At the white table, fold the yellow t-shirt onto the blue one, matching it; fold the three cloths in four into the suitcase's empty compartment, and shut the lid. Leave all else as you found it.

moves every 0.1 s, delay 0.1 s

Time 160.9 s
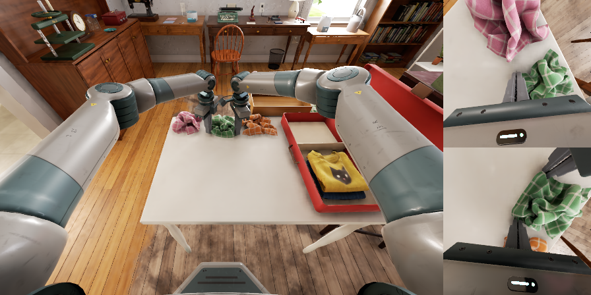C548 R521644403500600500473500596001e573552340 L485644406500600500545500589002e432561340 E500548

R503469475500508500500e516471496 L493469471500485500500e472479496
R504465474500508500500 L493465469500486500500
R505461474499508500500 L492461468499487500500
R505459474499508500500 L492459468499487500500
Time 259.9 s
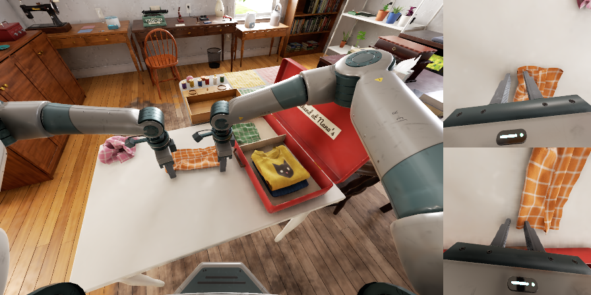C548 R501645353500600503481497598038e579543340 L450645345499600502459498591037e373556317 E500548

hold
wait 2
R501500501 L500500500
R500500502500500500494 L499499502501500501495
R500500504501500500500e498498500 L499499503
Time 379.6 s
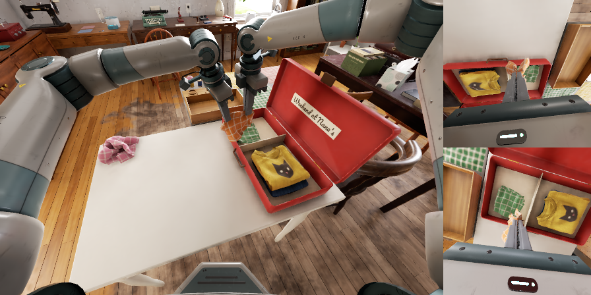C548 R531600387508599509542505409003e590512329 L510600379525595517458495590002e414545338 E500548

R542502514502508499500 L540502519503508498500
R540503512502508498500 L539503516502508498500
R537508509502507498500e515506497 L535508512502507498500
R532513506502505498500e513507498 L531513508502505498500
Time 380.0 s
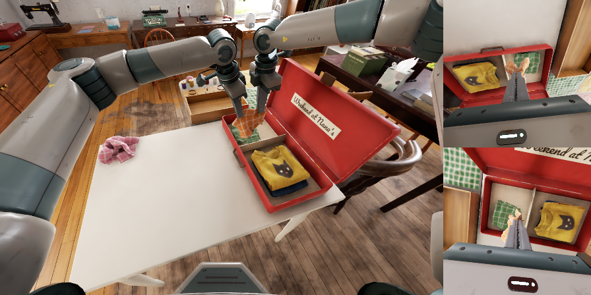C548 R542601391509599510535506407003e596513328 L521601384528594517465494593002e423547340 E500548

R524515503501504499500e510508499 L523515505
R518514501501503499500 L517513503502502499500
R511509500 L510509501
hold
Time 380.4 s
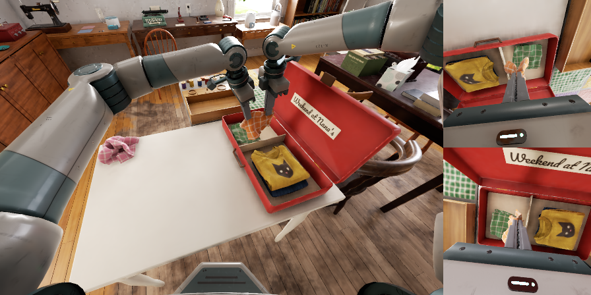C548 R550606393511599511531507405003e600514327 L529606386530594517468493594002e430550341 E500548

hold
hold
hold
hold
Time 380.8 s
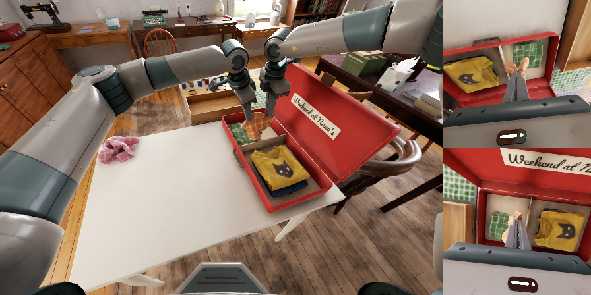C548 R551607393511599511531507405003e601515327 L530607386530594517468493595002e431551341 E500548

L499498499
R498499499 L498498499
L497498499500501500500
hold
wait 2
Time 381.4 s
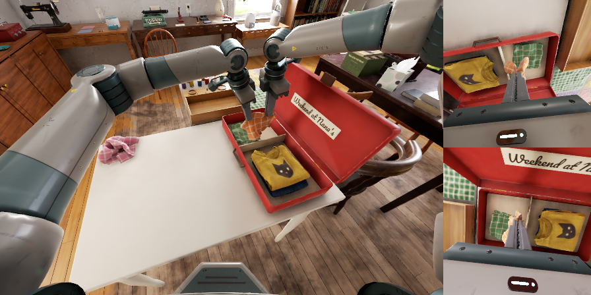C548 R551607393511599511531507405003e600515327 L529607386530594517469493595002e431551341 E500548

hold
R500499497499500500500 L500499497498500499500
R500499495497500499500 L500499495497500499500
R501500492494501498500 L501499492494501498500
R501501490492501497500 L501500490492501497500
R502503489490501496500 L501502489490501496500
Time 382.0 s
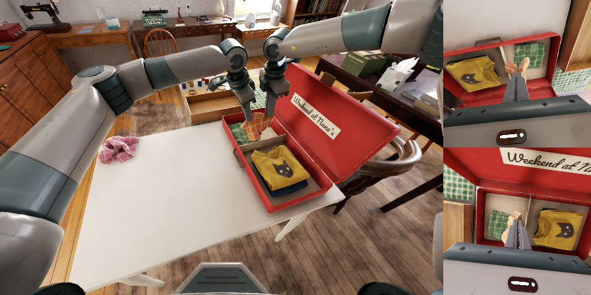C548 R551607392512599508531504405003e600515327 L529607385531594514469496595002e431551341 E500548

R502504489488502496500 L501504488488502496500
R502506490487502496500 L501506489487502496500
R501508491487502496500 L502508491487502496500
R501511493489501496500 L501511493489501496500
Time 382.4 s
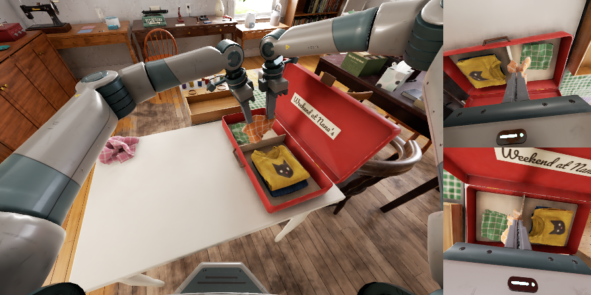C548 R551608389516599496529491405003e595518330 L530608382535594502471509595002e432555341 E500548

R500513494492501496500 L501514494491501497500e505514499
R500513496494501497500 L500513496494501497500e504510500
R500511497496501498500 L500510497496501498500e504507500
R500507498 Le504507500
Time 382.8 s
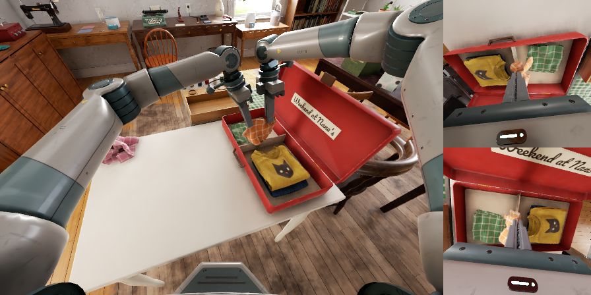C548 R552612387519597485528480406003e590522333 L531612380538592492472520594002e433559341 E500548

L499503498
hold
hold
hold
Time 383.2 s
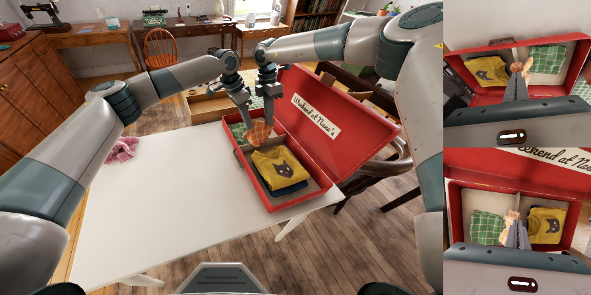C548 R552614387520597483527478406003e589524334 L531614380539591490473522594002e433560340 E500548

hold
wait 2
R499500500 L499500501
R498502503 L498502503
R497504506 L497504507
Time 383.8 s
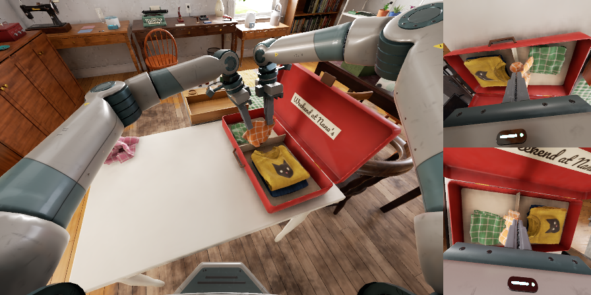C548 R552614387520597483527478406003e589524334 L531614380539591490473522594002e433560341 E500548

R496506510 L496506510
R495507514 L494507514
R494507516 L494507516501500500500
R493507518501500500500 L493506518
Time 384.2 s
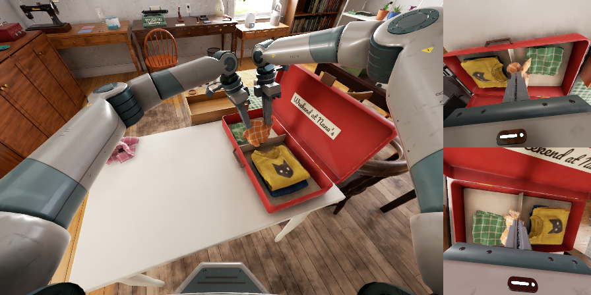C548 R551617391520597483527478406003e585527336 L529617384539591490473522594002e435562340 E500548

R493507519502500500500 L493506519502499501500
R493508519503499500500 L493507519
R494509518 L493509518503499501500
R494510518503499501500 L493510518
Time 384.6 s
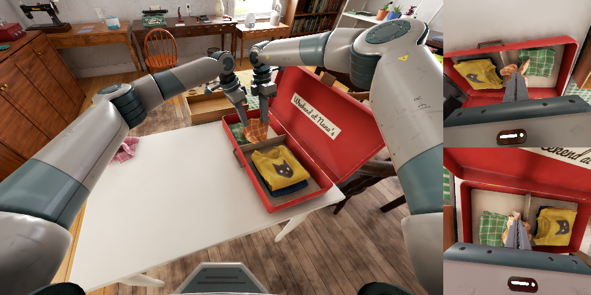C548 R549619396519597484527479406003e581530337 L528619389539592491473521594002e437562340 E500548

R494511517 L493511518503500501500
R494512517503500501500 L493512517
R494512516503500501500 L494512516503500501500
R494512516503500501500 L494512516
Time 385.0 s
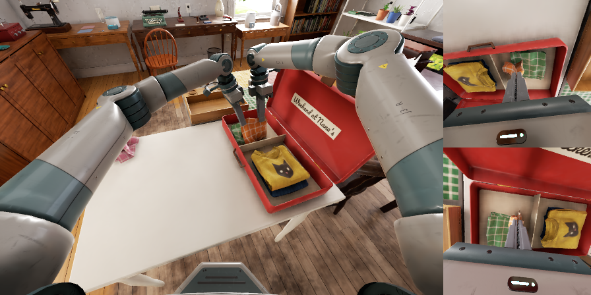C548 R547622402519597486528481406003e576535339 L526622396538592493472518594002e439563340 E500548

R494513515503500501500 L494512515503500502500
R495512514502500501500 L494512514
R496512512502500501500 L494511512502500502500
R496509510502500501500 L496509510
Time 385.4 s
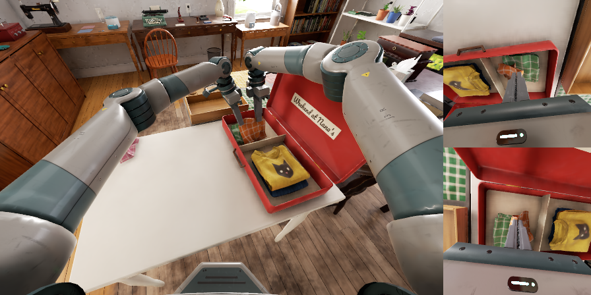C548 R545627408517598489528484405003e570541340 L524627401536593496472515595002e443565340 E500548

R497507507 L497507507501499501500
hold
hold
L499500499501500500500
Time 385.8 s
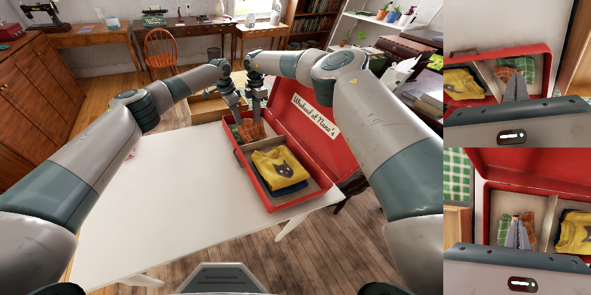C548 R544630410516598490528486405003e567544340 L523630404535593497471514595002e445565340 E500548

hold
hold
hold
hold
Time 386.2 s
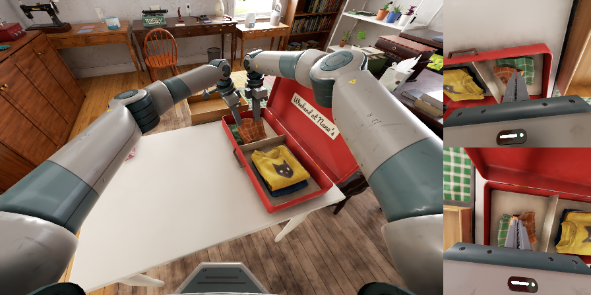C548 R544630411516598490528486405003e567544340 L523630404535594497471514595002e444566340 E500548

hold
hold
R500498497
hold
hold
R501499498500500501500
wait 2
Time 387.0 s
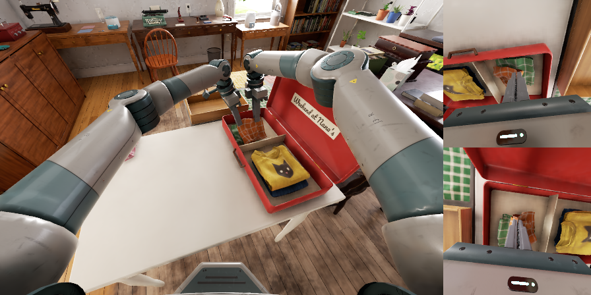C548 R544630410516598490528486405003e568544340 L523630404535594497471514595002e444566340 E500548

R500499498
R500499499 L499498500
R499499501501500500500 L498499502
R498501504 L498500505501500501500
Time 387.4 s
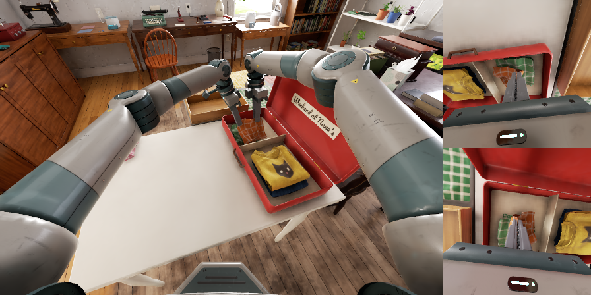C548 R544630410515598490529486405003e568544340 L523630404535594497471514595002e444566340 E500548

R497502508502500500500 L497502507502500501500
R496504510503499500500 L496503510503500501500
R495506512504499500500 L495505512504500501500
R495507513504499501500 L494507513504499501500
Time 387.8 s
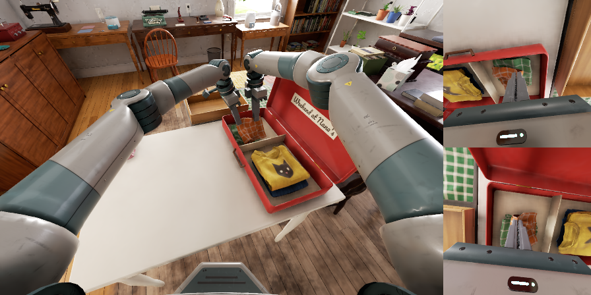C548 R543631413515599492529488405003e565546341 L522631407535594499471512595002e446566340 E500548

R495508513504500502500 L494509514504499502500
R495509512504500502500 L494510513503499502500
R496510510503500502500 L495510511503500502500
R497509508503500502500 L496509508503500502500
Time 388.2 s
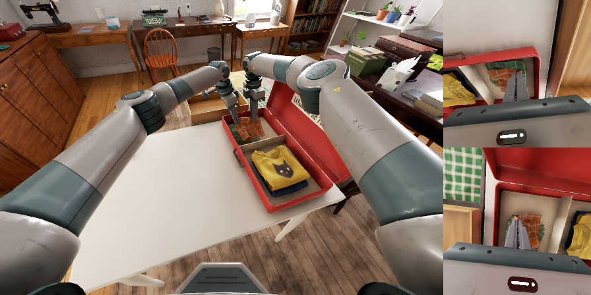C548 R542633418513599496530492405003e561550341 L521633411533594502470508595002e449566340 E500548

R498508505 L497507506
R499505502 L498505503
R499502500 L499502501501500501500
L499500499
